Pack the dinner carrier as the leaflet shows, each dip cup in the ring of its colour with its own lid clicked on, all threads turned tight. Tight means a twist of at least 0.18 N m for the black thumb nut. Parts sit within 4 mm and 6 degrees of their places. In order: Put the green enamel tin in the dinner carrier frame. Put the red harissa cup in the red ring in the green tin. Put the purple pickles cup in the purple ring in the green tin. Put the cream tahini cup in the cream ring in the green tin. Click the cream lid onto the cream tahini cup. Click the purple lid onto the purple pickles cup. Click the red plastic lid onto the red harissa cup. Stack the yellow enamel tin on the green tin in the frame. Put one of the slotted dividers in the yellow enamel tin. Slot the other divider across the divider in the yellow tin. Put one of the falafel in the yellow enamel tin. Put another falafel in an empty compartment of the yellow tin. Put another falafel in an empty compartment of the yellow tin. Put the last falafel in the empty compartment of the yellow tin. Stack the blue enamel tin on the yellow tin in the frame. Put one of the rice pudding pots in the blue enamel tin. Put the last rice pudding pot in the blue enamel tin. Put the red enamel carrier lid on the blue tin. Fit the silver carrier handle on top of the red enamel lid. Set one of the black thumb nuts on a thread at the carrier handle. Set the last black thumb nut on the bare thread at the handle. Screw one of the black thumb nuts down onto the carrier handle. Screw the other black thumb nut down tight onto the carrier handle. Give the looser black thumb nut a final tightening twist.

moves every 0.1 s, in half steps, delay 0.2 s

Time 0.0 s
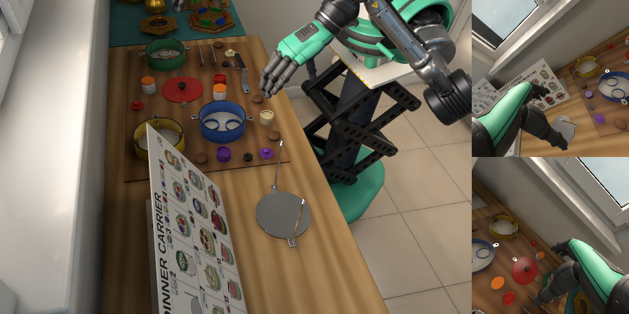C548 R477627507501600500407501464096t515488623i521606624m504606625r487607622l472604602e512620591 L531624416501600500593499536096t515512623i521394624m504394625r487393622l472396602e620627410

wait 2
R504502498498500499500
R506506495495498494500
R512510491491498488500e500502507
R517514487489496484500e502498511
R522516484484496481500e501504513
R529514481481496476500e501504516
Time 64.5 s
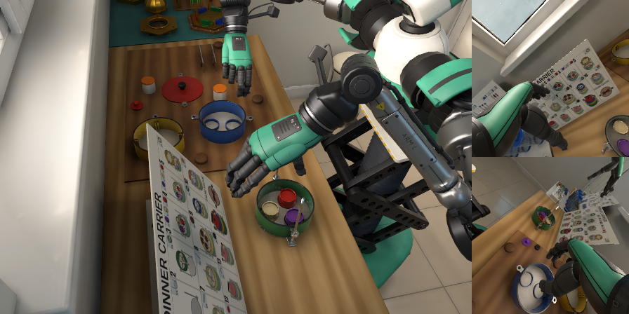C548 R506660462494600498515499401047t515516624i524578626m506578626r490540566l478539560e541633555 L516624351501600500598499520096t515512623i521394624m504394625r487393622l472396602e603627329

R487510612502508497500e562494551
R490512612502508497500e563492546
R494516612502508497500
R494520612501508496500
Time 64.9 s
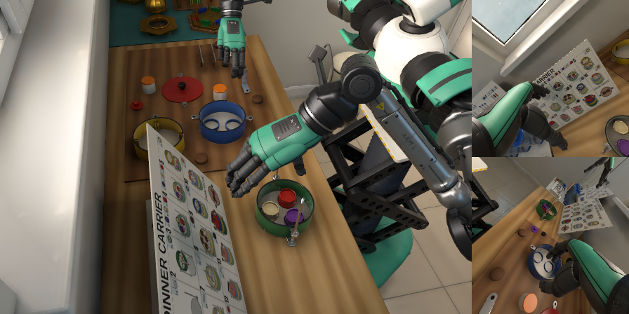C548 R503661482496600498511499401047t515516624i524578626m506578626r490540566l478539560e554632567 L516624351501600500598499520096t515512623i521394624m504394625r487393622l472396602e603627329

R495520611501506496500
R497524612501506496500
R498526610501508498500
R498528610501508498500
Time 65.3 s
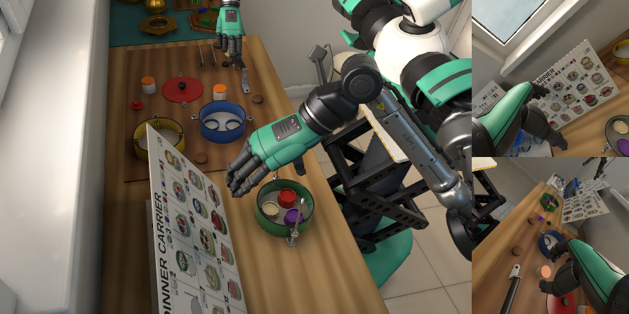C548 R502666507499600499505499400047t515516624i524578626m506578626r490540566l478539560e566631575 L516624351501600500598499520096t515512623i521394624m504394625r487393622l472396602e603627329

R499528609502508497500
R499528609501508496500
R499528609502508497500
R501528610501506498500
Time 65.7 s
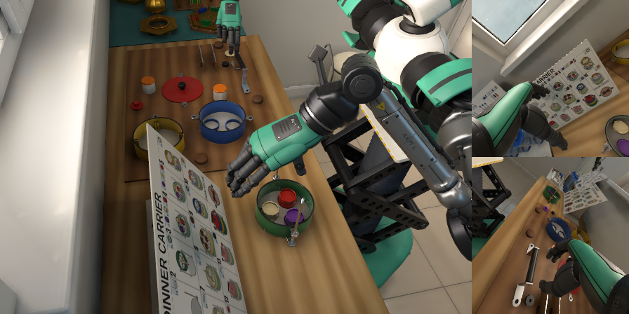C548 R501671529500600499499499400047t515516624i524578626m506578626r490540566l478539560e576628579 L517624351501600500598499520096t515512623i521394624m504394625r487393622l472396602e603627329

R501528610501506498500
R498530603500506497500
R499538572501506498500
R500544537
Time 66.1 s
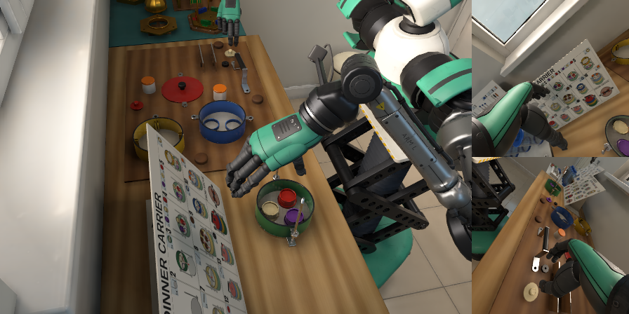C548 R501677551501600499494499400047t515516624i524578626m506578626r490540566l478539560e581626580 L517624351501600500598499520096t515512623i521394624m504394625r487393622l472396602e603627329

R501530513
R500512503501500498500
hold
hold
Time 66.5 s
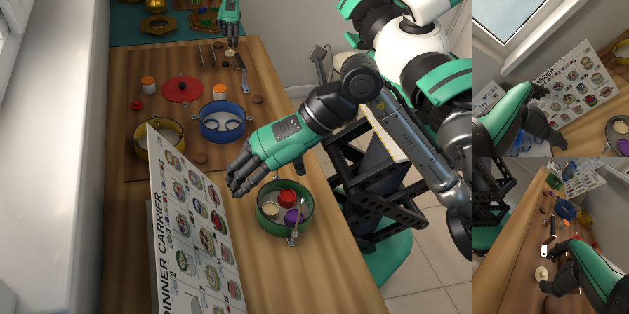C548 R501684559502600499492499400047t515516624i524578626m506578626r490540566l478539560e581627580 L516624351501600499598499520096t515512623i521394624m504394625r487393622l472396602e603627329

hold
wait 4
R498500499
hold
hold
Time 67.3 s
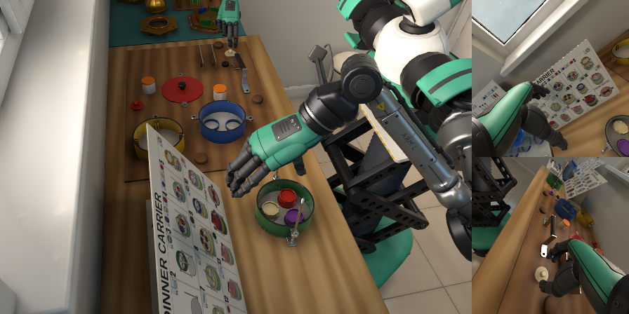C548 R501684559502600500492500400047t515516624i524578626m506578626r490540566l478539560e581627580 L517624351501600499598499520096t515512623i521394624m504394625r487393622l472396602e603627329

R500498500
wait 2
R490510500t500506500i500493500m500494500
R480522500499498502500t500511500i500488500m500488500
R483536500t500504499i500497499m500498499r500500499l501500499
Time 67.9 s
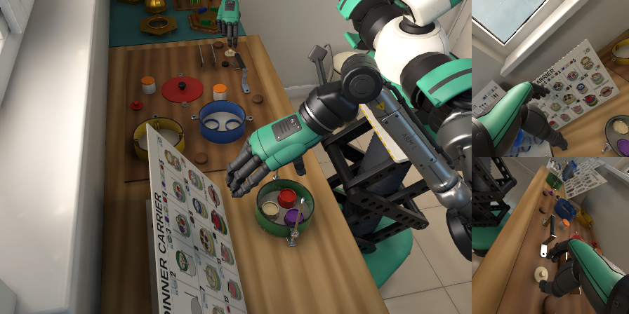C548 R501684559502600500492500400047t515516624i524578626m506578626r490540566l478539560e580627580 L517624351501600499598499520096t515512623i521394624m504394625r487393622l472396602e603627329

R493542500t501509499i500496499m500496499r500500497l501501498
R500540500t500502500i500497500m500497500r500500499l501500500
R500530500m500496500r500500501l500500501
R500516500t500499500i500499500m501500500
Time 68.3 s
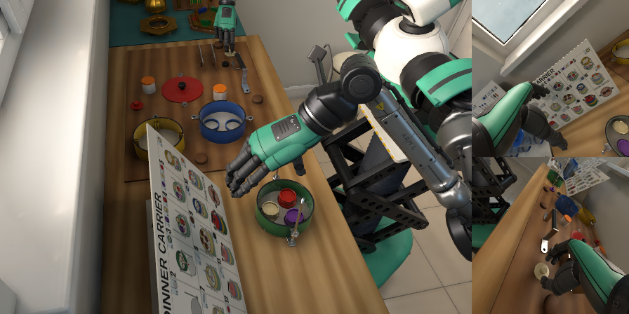C548 R498691558502600499493499400030t515525624i524570625m506571625r490540565l479539559e577629579 L516624351501600499598499520096t515512623i521394624m504394625r487393622l472396602e603627329

Rt500505499i500497499m500498499r500500499l500500499
Rt500501500i500500499m500499500r500501500l501500500
Rt500502500i500498500r500500499l501500500
Rt500504499i500497499m500498499r500500499l500500499
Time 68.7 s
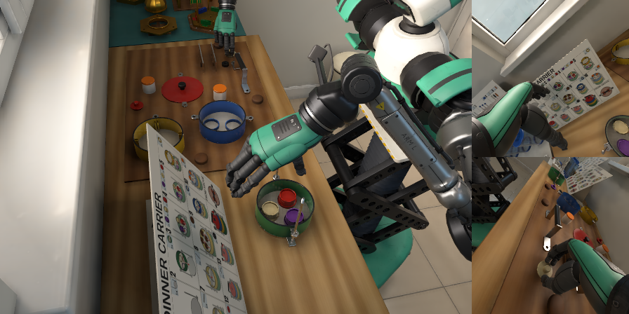C548 R498694558502600499493499400024t515527624i524566625m506568625r490540565l479539559e576630579 L516624351501600499598499520096t515512623i521394624m504394625r487393622l472396602e603627329

Rt500503500i500497500m500496500r500500501l499500500
Ri500496501r500500501
Rt500501501i500498501m500497501l500500501
Rt500502500i500496500m500496500
Rt500503500i500494499m500496500
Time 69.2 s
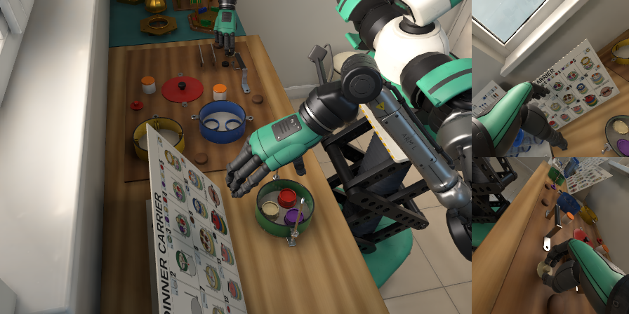C548 R498694558502600499493499400018t515530624i524563625m506564625r490540565l478539559e576630579 L517624351501600499598499520096t515512623i521394624m504394625r487393622l472396602e603627329

Rt500504500i500494500m500495500
Ri500495500m500496500
Rt500498500i500501500m500495500
Rm500495500
